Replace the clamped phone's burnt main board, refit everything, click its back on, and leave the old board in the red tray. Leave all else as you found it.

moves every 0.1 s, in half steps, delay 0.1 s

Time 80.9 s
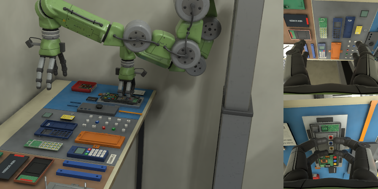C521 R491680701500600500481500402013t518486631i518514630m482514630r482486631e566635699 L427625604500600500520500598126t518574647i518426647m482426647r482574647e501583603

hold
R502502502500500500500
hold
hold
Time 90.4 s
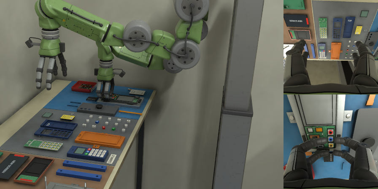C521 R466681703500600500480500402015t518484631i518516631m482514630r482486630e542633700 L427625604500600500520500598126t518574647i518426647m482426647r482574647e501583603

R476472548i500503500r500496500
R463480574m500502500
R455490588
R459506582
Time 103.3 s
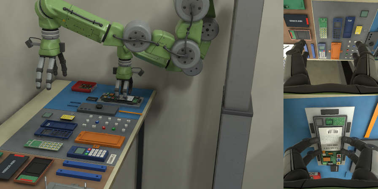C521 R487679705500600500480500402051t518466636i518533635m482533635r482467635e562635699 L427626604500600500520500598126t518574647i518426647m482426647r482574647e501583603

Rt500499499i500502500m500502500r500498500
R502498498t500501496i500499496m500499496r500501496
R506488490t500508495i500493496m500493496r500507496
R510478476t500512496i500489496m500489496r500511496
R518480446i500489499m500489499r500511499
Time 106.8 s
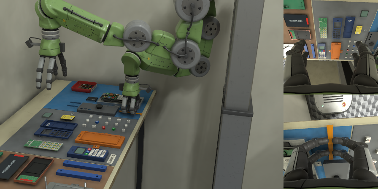C521 R496688674500600500477500403006t518489630i518510630m482511631r482489630e568636701 L427626604500600500520500598126t518574647i518426647m482426647r482574647e501583603

R502474500
R500454504i500497498
R500444512
R492454544
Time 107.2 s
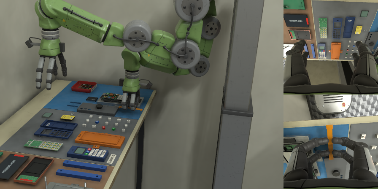C521 R496681675499600500477500403005t518488630i518510630m482510630r482489630e567636701 L427626604500600500520500598126t518574647i518426647m482426647r482574647e501583603

R485470578500498500500
R479486600
R479496602502496500500
R483504590
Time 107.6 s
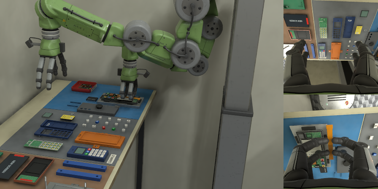C521 R493675691500600499478499403005t518489630i518510630m482510630r482489630e567635700 L427625604500600500520500598126t518574647i518426647m482426647r482574647e501583603

R487508572502496500500
R490512550
R494512530
R500508514
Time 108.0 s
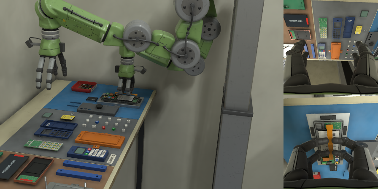C521 R490677704500600499480499402005t518489630i518510630m482510630r482489630e564634699 L427625604500600500520500598126t518574647i518426647m482426647r482574647e501583603

hold
R502500500
hold
hold
R502506500
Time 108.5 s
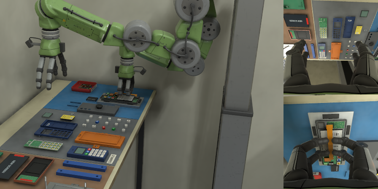C521 R490678705500600500480500402005t518489630i518510630m482510630r482489630e564635699 L427625604500600500520500598126t518574647i518426647m482426647r482574647e501583603

R502514498500502500500
R502516498500504500500
R500512500
R502510500
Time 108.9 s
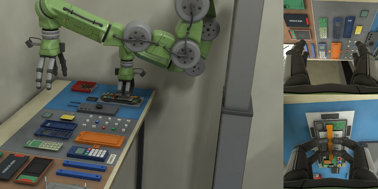C521 R489681705500600500478500402005t518489630i518510630m482510630r482489630e565635699 L427625604500600500520500598126t518574647i518426647m482426647r482574647e501583603

R502508500
R502504500
hold
hold
hold
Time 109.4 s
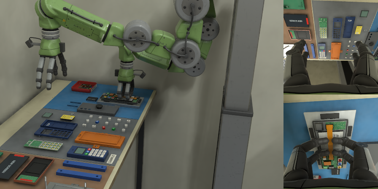C521 R489682705500600500478500402005t518489630i518510630m482510630r482489630e565635699 L427625604500600500520500598126t518574647i518426647m482426647r482574647e501583603

hold
R502502500
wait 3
Rt500501500i500498499m500498499r500503499
Rt500500501i500499500m500499500r500501500
Rt500499500i500501500m500501500r500499500
Rt500498500i500502500m500502500r500498500
Rt500497500i500503500m500503500r500497500
R502500500t500496500i500504500m500504500r500496500
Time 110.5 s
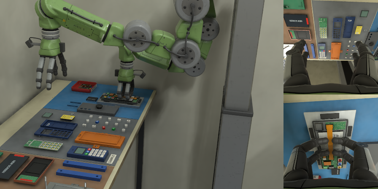C521 R489682705500600500478500402007t518488630i518511630m482511630r482488630e565635699 L427625604500600500520500598126t518574647i518426647m482426647r482574647e501583603

Rt500495500i500506500m500506500r500494500
hold
Rt500500501i500501500m500501500r500499500
R502490502t500496501i500505501m500505501r500496501
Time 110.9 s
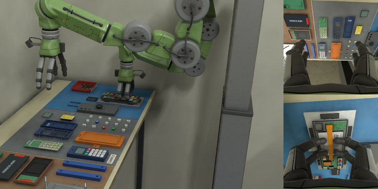C521 R489682705500600500478500402017t518483630i518515630m482516630r482484630e565635699 L427625604500600500520500598126t518574647i518426647m482426647r482574647e501583603

R498476502t500490502i500510501m500510501r500491501
R474468502t500490501
R442470504500498500500t500494500r500493500
R412478509
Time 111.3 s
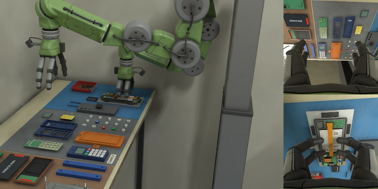C521 R487679705500600500478500402032t518475632i518523631m482524631r482477631e562635699 L427625604500600500520500598126t518574647i518426647m482426647r482574647e501583603

R396490511t500500499
R390496511500498500500
R392498511
R406506509
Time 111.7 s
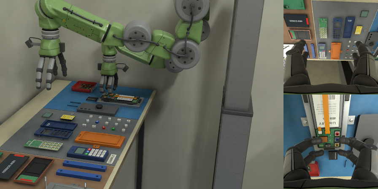C521 R467676707501600500480500402036t518473631i518526631m482526631r482474631e541632701 L426626604500600500520500598126t518574647i518426647m482426647r482574647e501583603

R426516507
R454524504500498504500
R480526502
R498522502
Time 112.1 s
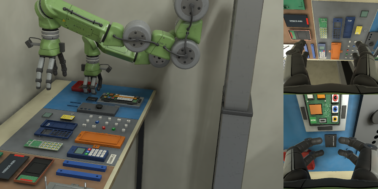C521 R450679709501600500481500402036t518473630i518526631m482526631r482474631e526627702 L426626604500600500520500598126t518574647i518426647m482426647r482574647e501583603

hold
hold
hold
hold
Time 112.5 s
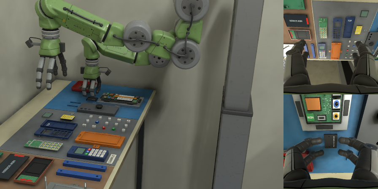C521 R450682709500600500481500402036t518473630i518526631m482526631r482474631e527628703 L427625604500600500520500598126t518574647i518426647m482426647r482574647e501583603

R504514500500502500500
R504526500
R504526500
R502516500
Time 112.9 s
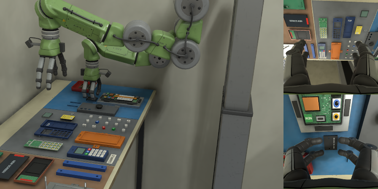C521 R450685709500600500480500402036t518473630i518526631m482526631r482474631e527628702 L427626604500600500520500598126t518574647i518426647m482426647r482574647e501583603

R502508500
hold
hold
hold
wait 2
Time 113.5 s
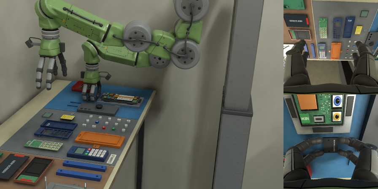C521 R450687709500600500480500402036t518473630i518526631m482526631r482474631e527629702 L427626604500600500520500598126t518574647i518426647m482426647r482574647e501583603

R502496500
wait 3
Rt500506500i500495500m500495500r500505500
hold
Ri500495500m500495500r500505500
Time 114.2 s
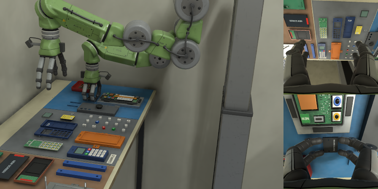C521 R450687709500600500480500402035t518474630i518525631m482526631r482474631e527629702 L427626604500600500520500598126t518574647i518426647m482426647r482574647e501583603

Rt500499499i500498499m500499499r500501499
Rt500501498i500495498m500495498r500504498
Rt500502498i500494497m500494497r500506497
R502494502
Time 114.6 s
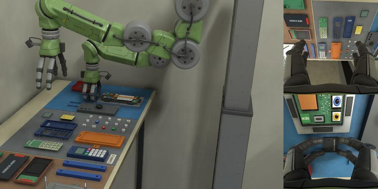C521 R450687709500600500480500402032t518476631i518523631m482523631r482476631e527629702 L427626604500600500520500598126t518574647i518426647m482426647r482574647e501583603

R502484502t500504498i500494497r500507497
R502466500i500493497m500493497r500508497
R504450500500502500500t500505498i500492497m500492497r500509497
R510450500500512500500i500491496m500491496r500510496
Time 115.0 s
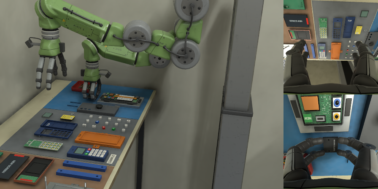C521 R450684709500600500480500402032t518476630i518523631m482523631r482476631e527628702 L426626604500600500520500598126t518574647i518426647m482426647r482574647e501583603

R522466502500528500500t500506498i500490496m500490496
R532482504500544500500
R536490504500554498500
R538494504500562498500
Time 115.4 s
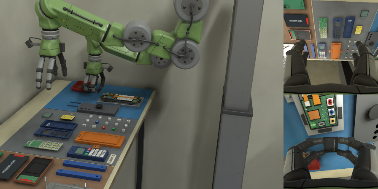C521 R454676709499600500462500407031t518476631i518523631m482523631r482476631e530629702 L427626604500600500520500598126t518574647i518426647m482426647r482574647e501583603

R538496504500570500500
R538500502500574500500
R538500502498574500500
R538500504498574500500
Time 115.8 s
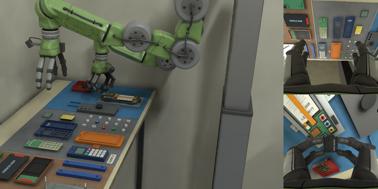C521 R461676710499600500423500436031t518476631i518523631m482523631r482476631e536631702 L427625604500600500520500598126t518574647i518426647m482426647r482574647e501583603

R540500504500574498500
R540502502500570498500
R538502502500566500500
R534506502500558500500
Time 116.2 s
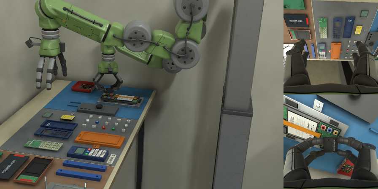C521 R469676710500600500401500483031t518476631i518523631m482523631r482476631e543634702 L427625604500600500520500598126t518574647i518426647m482426647r482574647e501583603

R528508502500548500500
R520508502500532498500
hold
R502500500500504500500
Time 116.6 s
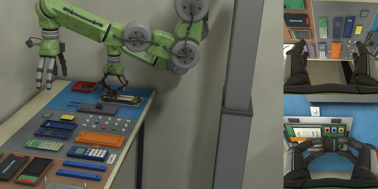C521 R475677711500600500402500518031t518476631i518523631m482523631r482476631e549635701 L427625604500600500520500598126t518574647i518426647m482426647r482574647e501583603

hold
hold
hold
R502506500
R502514500
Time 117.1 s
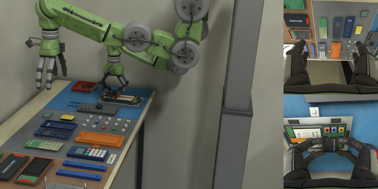C521 R475678711500600500402500520031t518476631i518523631m482523631r482476631e549635701 L427626604500600500520500598126t518574647i518426647m482426647r482574647e501583603

R500516500
R500514500
R502510500
R504508502
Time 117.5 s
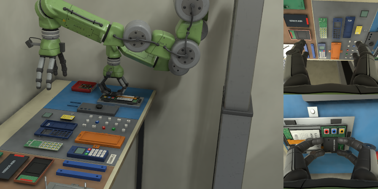C521 R474681711500600500402500520031t518476631i518523631m482523631r482476631e549636701 L427625604500600500520500598126t518574647i518426647m482426647r482574647e501583603

hold
R502502500
R502502500
hold
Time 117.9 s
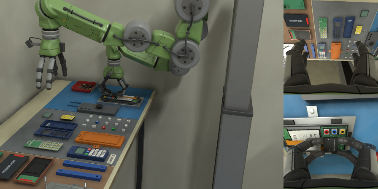C521 R475681711500600500402500520031t518476631i518523631m482523631r482476631e549636701 L427625604500600500520500598126t518574647i518426647m482426647r482574647e501583603

hold
Rt500504498i500493498m500493498r500508497
R502500500t500501499i500498499m500498499r500502499
Rt500499500i500501500m500501500r500499500
Rt500498500i500502500m500502500r500498500
Rt500497500i500503500m500503500r500498500
Rt500498500r500498500
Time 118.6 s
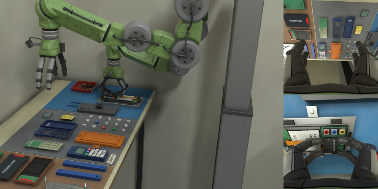C521 R475682711500600500402500520034t518475631i518524631m482524630r482475630e549636701 L427626604500600500520500598126t518574647i518426647m482426647r482574647e501583603

hold
hold
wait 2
R502484500500494500500t500498500i500503500m500504500r500497500
R500470498500488500500t500493503i500511504m500511504r500492504
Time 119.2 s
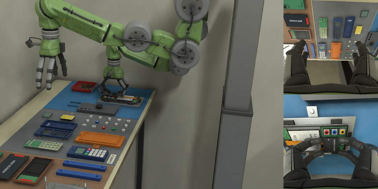C521 R475682711500600500402500520037t518473630i518526631m482526630r482474631e549636701 L427625604500600500520500598126t518574647i518426647m482426647r482574647e501583603

R496460484498472500500t500490508i500515511m500515511r500487511
R490458470500456500500t500483515i500513514m500513514r500487514
R484466458500442500500t500483513i500517512m500517512r500482512
R480480450500432500500t500486507i500512506m500512506r500486506
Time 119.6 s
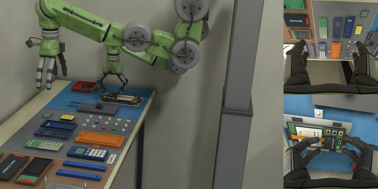C521 R473674708500600500400500501062t518462639i518540640m482540640r482461640e547634701 L427625604500600500520500598126t518574647i518426647m482426647r482574647e501583603

R478492444500426500500t500492502
R478496444500422500500
R478498444500420500500
R478498444498420500500
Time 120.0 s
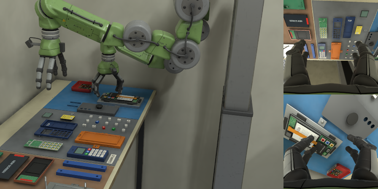C521 R468672697500600501413500451087t518448647i518552646m482552646r482448646e542632699 L427626604500600500520500598126t518574647i518426647m482426647r482574647e501583603

R480500444498424500500
R480502446498430502500
R480510448500438502500
R482516454500446500500
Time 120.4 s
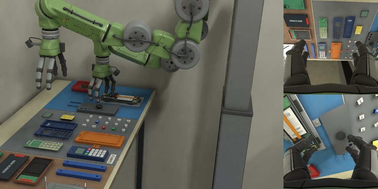C521 R463672685500600500452500412088t518448646i518552646m482552646r482448646e537630696 L427626604500600500520500598126t518574647i518426647m482426647r482574647e501583603

R490520470500462500500
R496522488498478502500
R502516498
R502504502
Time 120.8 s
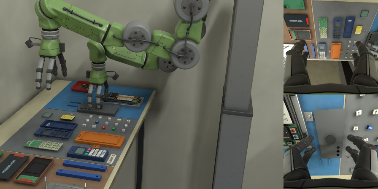C521 R460677678500600500479500402088t518448646i518552646m482552646r482448646e534630693 L426626604500600500520500598126t518574647i518426647m482426647r482574647e501583603

R502498502500500500500
hold
hold
R502518502
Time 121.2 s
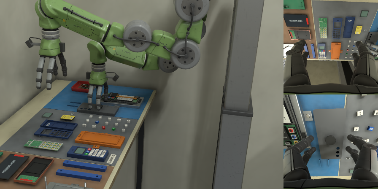C521 R460677678500600500480500402088t518448646i518552646m482552646r482448646e535630693 L427625604500600500520500598126t518574647i518426647m482426647r482574647e501583603

R502534502
R502532500
R502518500
R504508502
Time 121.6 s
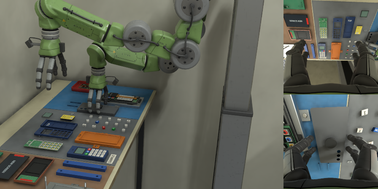C521 R460682678500600500480500402088t518448646i518552646m482552646r482448646e535631693 L427626604500600500520500598126t518574647i518426647m482426647r482574647e501583603

hold
R502500500
hold
Rt500505500i500496500m500496500r500504500
R502498502t500508500i500494500m500494500r500506500
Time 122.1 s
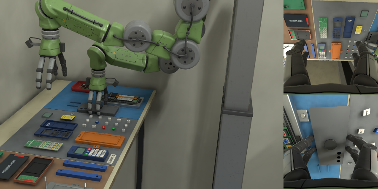C521 R460684678500600500480500402088t518448646i518552646m482552646r482448646e535631694 L427626604500600500520500598126t518574647i518426647m482426647r482574647e501583603

Rt500507500
Rt500503500i500494499m500494499r500506500
Rt500497500i500499500m500499500r500506498
Rt500501500i500494500m500494500r500506500
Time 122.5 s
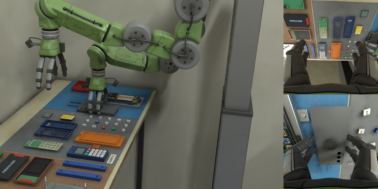C521 R460684678500600500480500402079t518453646i518548646m482548646r482452646e535631694 L427626604500600500520500598126t518574647i518426647m482426647r482574647e501583603

Rt500509500i500484500m500484500r500516500
Rt500517499i500472497m500472497r500527498
R502496500t500518498i500471496m500471496r500531496
R502486500
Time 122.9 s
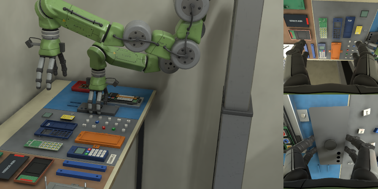C521 R460684678500600500480500402074t518454647i518544646m482544646r482454646e535631694 L427626604500600500520500598126t518574647i518426647m482426647r482574647e501583603

R502472502t500516498i500475496
R508454506
R516442516
R538452544
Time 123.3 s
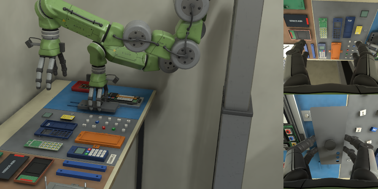C521 R461678679500600500480500402068t518457646i518541646m482541646r482457647e535630694 L426626604500600500520500598126t518574647i518426647m482426647r482574647e501583603

R563474571
R577492587e570516525
R577498587e570514521
R567502577e562510513
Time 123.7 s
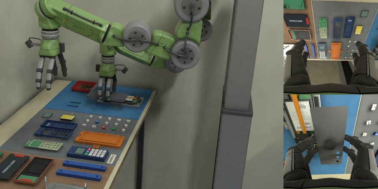C521 R471672691499600499480499402068t518457646i518541646m482541646r482457647e545632698 L427626604500600500520500598126t518574647i518426647m482426647r482574647e501583603

R555504564e548506508
R540510544
R526512528
R512508514
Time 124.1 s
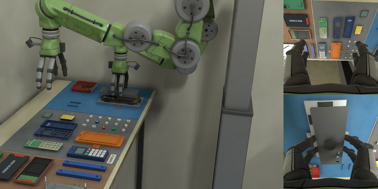C521 R483673704500600499480499402068t518457646i518541646m482541646r482457647e556634700 L427625604500600500520500598126t518574647i518426647m482426647r482574647e501583603

R506504504
hold
hold
hold
R502508500t500517498i500473495m500472495r500530494
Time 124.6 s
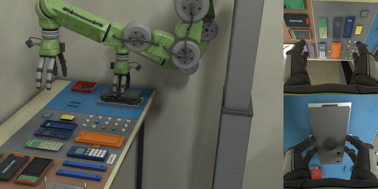C521 R484674706500600500480500402071t518455646i518543646m482543646r482456646e558634700 L427625604500600500520500598126t518574647i518426647m482426647r482574647e501583603

R500516498t500518498i500471495m500471495r500531494
R500518498m500470494r500532494
R500516500t500519498
R502512500r500532494
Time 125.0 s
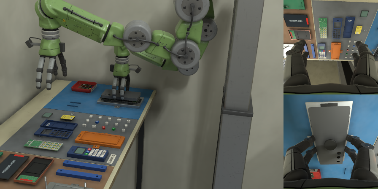C521 R484677705500600500480500402074t518454646i518544647m482544647r482455646e558635700 L427626604500600500520500598126t518574647i518426647m482426647r482574647e501583603

R504510500
R502510500
R502510500
R502514500
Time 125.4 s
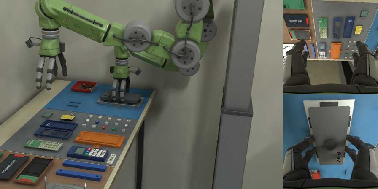C521 R484679705500600500480500402076t519453646i518545647m482545646r482454646e559635700 L427625604500600500520500598126t518574647i518426647m482426647r482574647e501583603

R502520500
R504524500
R504526502
R504528502500500498500
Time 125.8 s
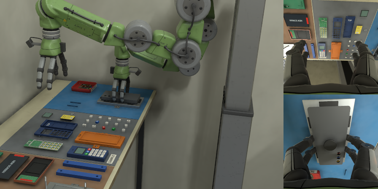C521 R484679705499600500480500402076t519453646i518544646m482544646r482453646e559635700 L427625604500600500520500598126t518574647i518426647m482426647r482574647e501583603

hold
R504526502
hold
hold
R502514502
